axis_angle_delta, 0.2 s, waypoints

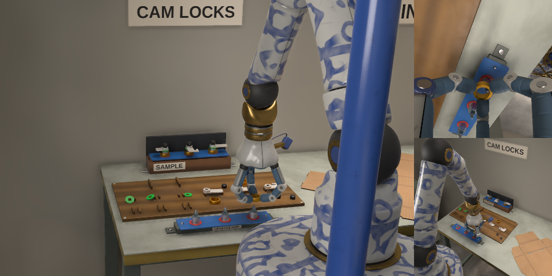R 399 -69 43, 0 -2 -100, -91 42 0, 21, tips 0 -18 131, 16 9 131, -16 9 132. Base. Camera -553 733 621, 77 -54 -33, -56 -83 3

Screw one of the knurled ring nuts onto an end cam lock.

position: -0.8 0.7 -1.0; rotation: 0.02 0.04 1.00 11.7; gripper: 0.6; thumb: 0.0 0.3 -0.1; index: -0.6 -0.3 -0.3; middle: 0.6 -0.3 -0.3
base: 0.1 0.0 0.0
